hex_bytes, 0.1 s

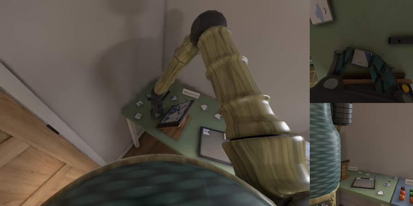R 14 848 596, 0 100 0, 78 0 62, 63. Camera 882, 0 77 64, 100 0 0

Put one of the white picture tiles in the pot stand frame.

7FE80182F8008008009B0
